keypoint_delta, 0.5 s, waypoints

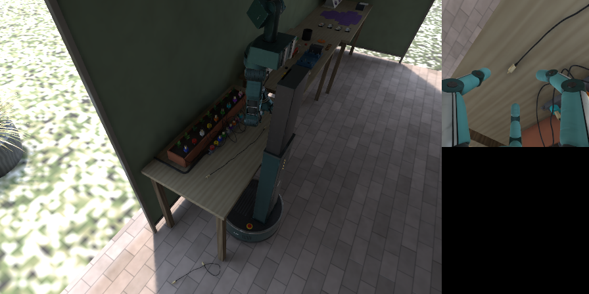R 310 1222 1430, 1 100 2, -95 0 32, 89, tips 0 -58 152, 43 25 153, -43 25 153. Base. Camera 2154, -1 73 68, 100 1 0

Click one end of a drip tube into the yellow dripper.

R499517501462499514544499497t500520492i480488483m520488483 B500500500
